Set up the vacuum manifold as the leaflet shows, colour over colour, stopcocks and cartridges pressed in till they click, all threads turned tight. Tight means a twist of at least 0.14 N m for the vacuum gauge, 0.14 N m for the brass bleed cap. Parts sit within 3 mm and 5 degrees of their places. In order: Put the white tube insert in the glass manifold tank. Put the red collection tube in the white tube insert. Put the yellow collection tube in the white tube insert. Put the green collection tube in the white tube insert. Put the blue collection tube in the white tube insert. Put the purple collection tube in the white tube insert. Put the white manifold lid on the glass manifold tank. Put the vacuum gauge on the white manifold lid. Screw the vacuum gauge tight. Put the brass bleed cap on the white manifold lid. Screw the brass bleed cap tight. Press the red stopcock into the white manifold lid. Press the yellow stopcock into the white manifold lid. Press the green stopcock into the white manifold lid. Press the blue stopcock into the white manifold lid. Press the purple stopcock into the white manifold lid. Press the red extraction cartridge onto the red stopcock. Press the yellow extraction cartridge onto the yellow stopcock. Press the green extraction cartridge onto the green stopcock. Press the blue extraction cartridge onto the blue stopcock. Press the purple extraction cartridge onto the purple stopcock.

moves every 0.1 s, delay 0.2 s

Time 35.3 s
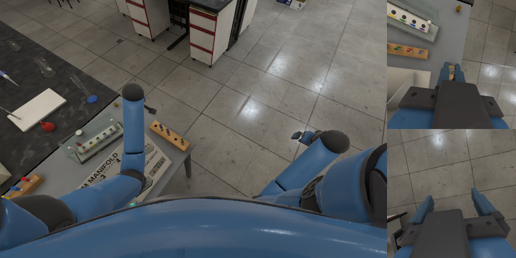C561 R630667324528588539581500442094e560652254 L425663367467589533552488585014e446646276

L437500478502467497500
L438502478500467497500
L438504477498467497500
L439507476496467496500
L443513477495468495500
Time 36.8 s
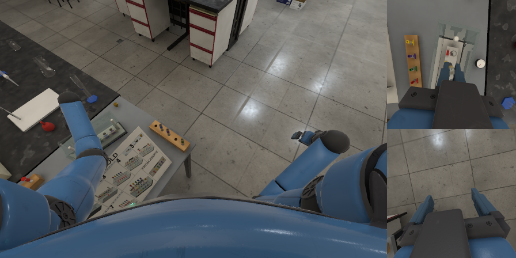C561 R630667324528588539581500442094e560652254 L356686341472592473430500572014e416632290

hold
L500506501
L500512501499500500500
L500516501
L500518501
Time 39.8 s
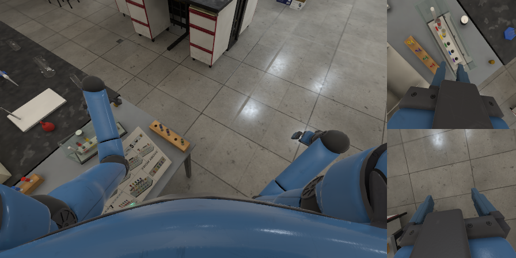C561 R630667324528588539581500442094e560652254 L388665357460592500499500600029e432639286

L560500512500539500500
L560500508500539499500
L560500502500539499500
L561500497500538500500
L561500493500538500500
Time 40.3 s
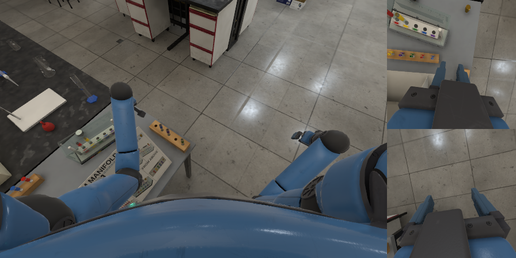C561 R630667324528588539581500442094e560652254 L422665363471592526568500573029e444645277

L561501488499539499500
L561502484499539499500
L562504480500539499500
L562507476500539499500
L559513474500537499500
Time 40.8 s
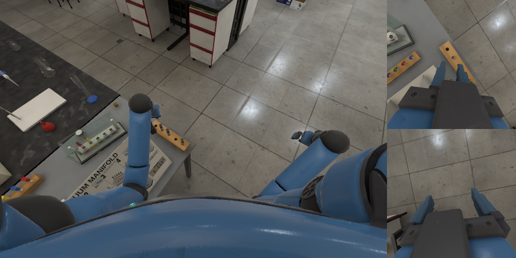C561 R630667324528588539581500442094e560652254 L456665357496592539600501508029e450649265

L555522474500535499500
L545531478499528499500
L530538484499519500500
L517538491500512500500
L508533496500505499500
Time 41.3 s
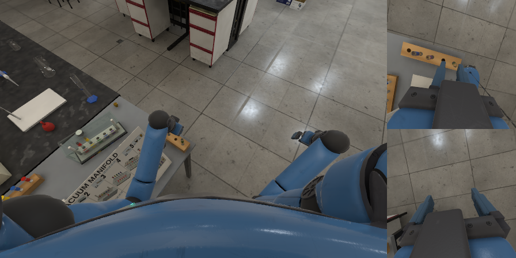C561 R630667324528588539581500442094e560652254 L484677344519592533585501448029e451651254

L502524498
L500512499
hold
L500501500
hold
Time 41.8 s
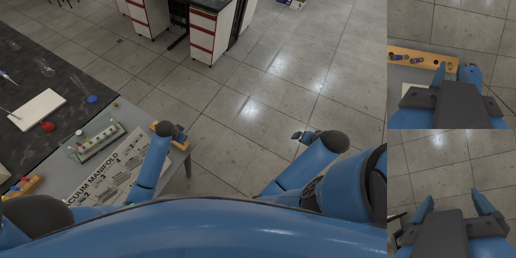C561 R630667324528588539581500442094e560652254 L488690342522592532581500442029e450652249

hold
hold
L499510500500501500500
L499520500
L499522499
L500520499
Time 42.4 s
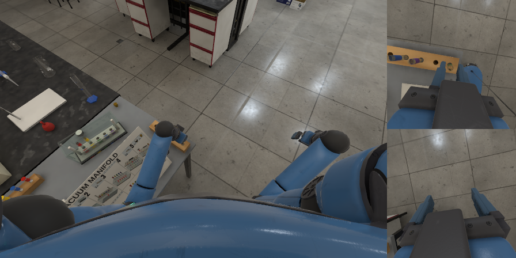C561 R630667324528588539581500442094e560652254 L488692342522592532581500442029e450652249

L500512500
hold
hold
hold
L500500500500500500471
hold
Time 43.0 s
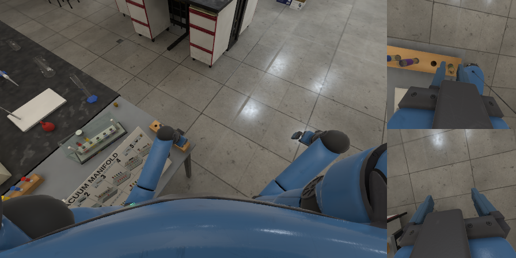C561 R630667324528588539581500442094e560652254 L487700342523592532581500441029e449652248

hold
hold
hold
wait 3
L500497499
L500485500
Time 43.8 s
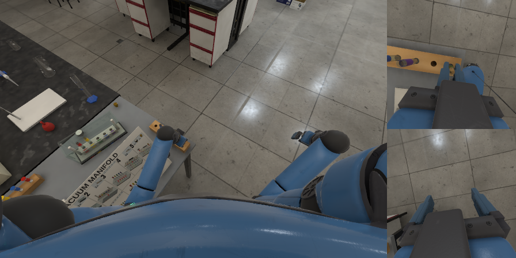C561 R630667324528588539581500442094e560652254 L487700342523592532581500441014e449652248

L500470500
L498455501
L496447502
L489449507
L480455513499501500500
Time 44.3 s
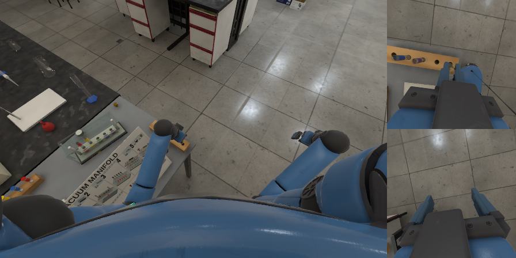C561 R630667324528588539581500442094e560652254 L487685342523592532581500441014e450652249

L468464519500502500500
L458472524500502500500
L450480527500502500500
L446488527500502500500
L443494525500502500500
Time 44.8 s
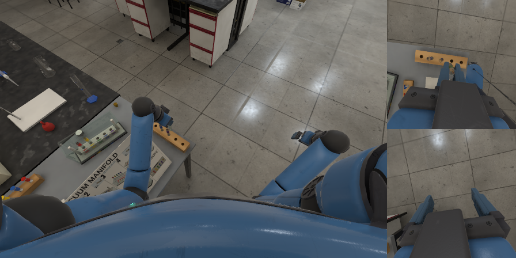C561 R630667324528588539581500442094e560652254 L473665350524592531580500439014e450650263

L442497522500503501500
L441499518500503501500
L440500514500502500500
L438500508500502500500
L438500503500502501500
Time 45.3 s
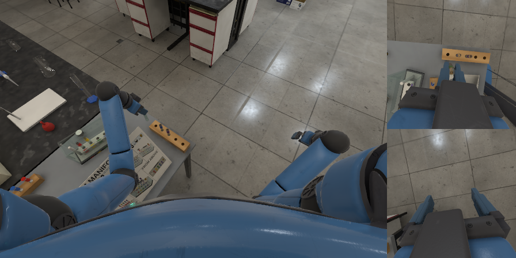C561 R630667324528588539581500442094e560652254 L438662364526592529576499435014e440645277

L438500498501502501500
L438500493501503501500
L439500487500503501500
L440501484500502500500
L441501481500502500500
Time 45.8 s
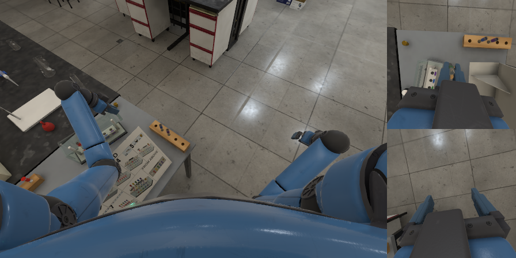C561 R630667324528588539581500442094e560652254 L403662364527592529572500431014e426639283

L443503479500502501500
L448513479500502501500
L456524481
L470536487500501501500
L482544492
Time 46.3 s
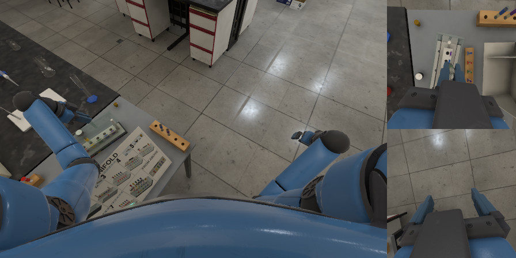C561 R630667324528588539581500442094e560652254 L372666353529592527569500428014e410634282

L492540496
L498529499
L501516500
L501507500
hold
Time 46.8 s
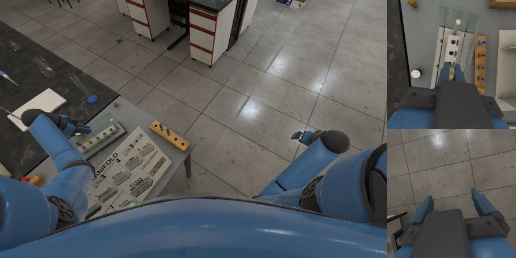C561 R630667324528588539581500442094e560652254 L365685349528592527569500427014e407633279

hold
hold
L501506501499500499500
L501513502
L500516502
L499518501
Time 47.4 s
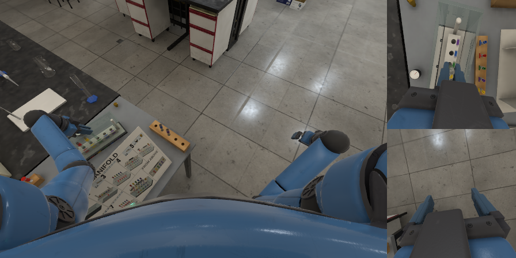C561 R630667324528588539581500442094e560652254 L365688350529592527569500428014e407633280

L500519500
L500516500
L500509500
L501503500
hold
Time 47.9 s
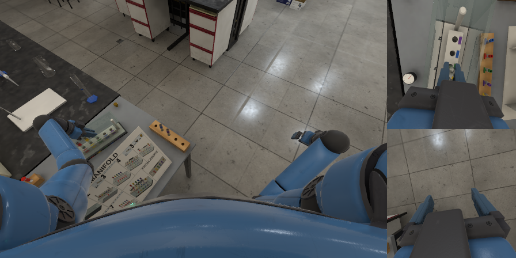C561 R630667324528588539581500442094e560652254 L365697350529592526569499428014e406632281

hold
L499500500
hold
hold
hold
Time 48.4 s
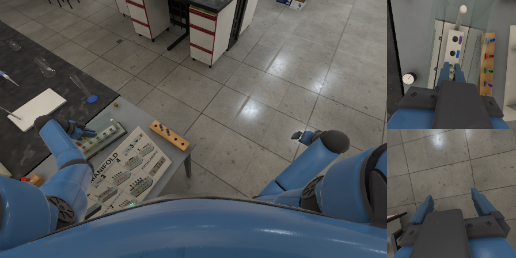C561 R630667324528588539581500442094e560652254 L365697350529592527569499427014e406632281

L500500500500500501515
hold
L500500500500500500500
hold
hold
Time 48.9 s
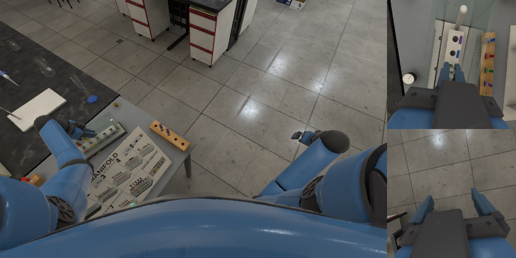C561 R630667324528588539581500442094e560652254 L365697350528592526569500427014e406632281

L500500500
L500499500
L501488500
L502473500
L505462500500499500500
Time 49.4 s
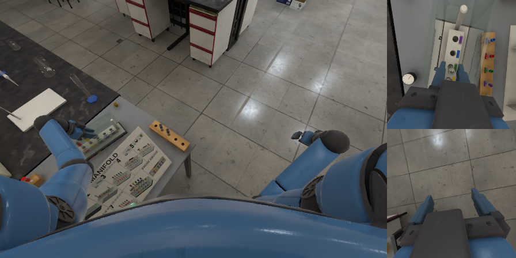C561 R630667324528588539581500442094e560652254 L365697350529592526569499428029e406632281

L509456501500497500500
L522459504500492500500
L537466507500486499500
L549474509500482499500
L556481510500479499500
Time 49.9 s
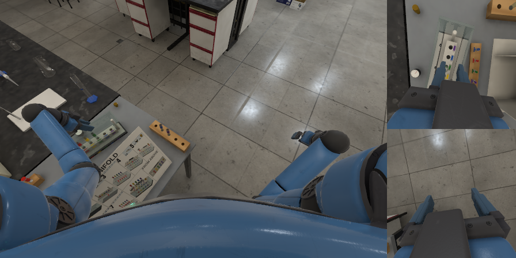C561 R630667324528588539581500442094e561652254 L370678351526592528573500432029e411636279

L559487510500477499500
L560490510500477499500
L560492510500477499500
L559494511500477500500
L559495510500476500500
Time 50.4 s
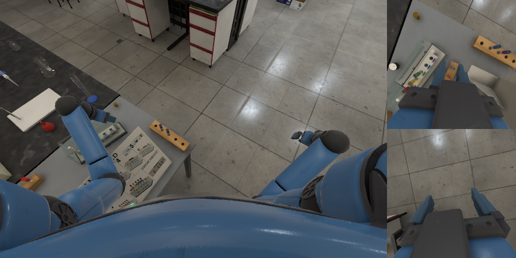C561 R630667324528588539581500442094e560652254 L403667357511592537596500471029e430645272

L559495510501476499500
L559500509500477499500
L558507508500478499500
L551516508500480500500
L543524506500483500500
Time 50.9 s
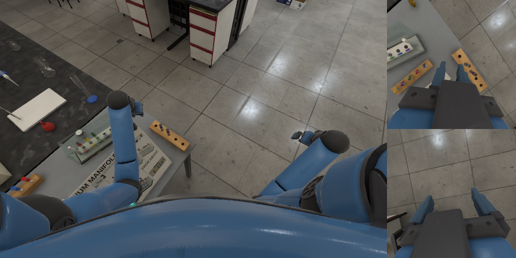C561 R630667324528588539581500442094e560652254 L436666362494592538599500516029e444648269

L531534504500487499500
L519541503501492499500
L510537501501496499500
L503529499
L500518500
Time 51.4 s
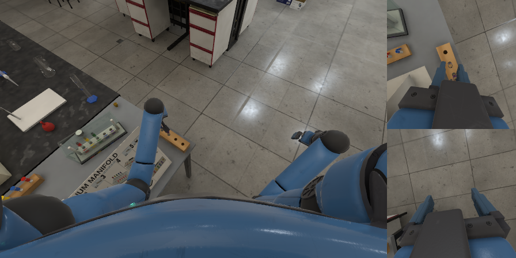C561 R630667324528588539581500442094e560652254 L455683365484592536591500540029e451648268

L500508500
hold
hold
L499500500
hold
hold
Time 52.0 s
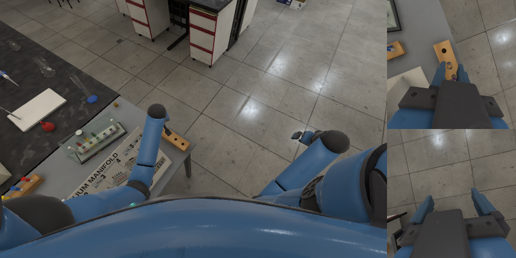C561 R630667324528588539581500442094e560652254 L455690365484592536591500541029e451649266

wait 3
L499499500
hold
hold
L499511500
L498521500499499500500
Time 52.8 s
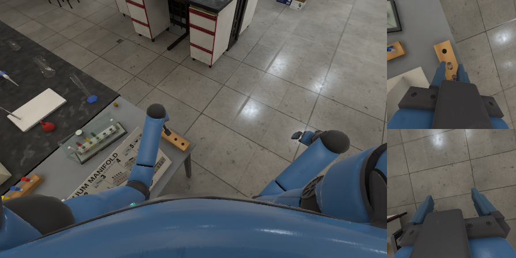C561 R630667324528588539581500442094e560652254 L455690365485592536591499541029e451649266

L498523499
L500520500
L500513500
hold
hold
